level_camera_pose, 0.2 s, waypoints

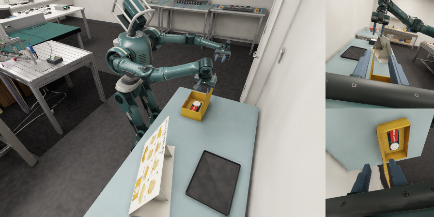R 236 587 839, 18 91 38, -89 -1 45, 38. L 390 562 1162, -45 -1 -89, -89 1 45, 38. Base. Camera 926, -1 66 75, 100 1 0
R559647460518591538411499545038 L597641540455499411411501545038 B500500500

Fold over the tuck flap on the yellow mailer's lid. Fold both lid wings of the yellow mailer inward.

R559652460518591538411499545039 L597646540455499411411501545038 B500500499
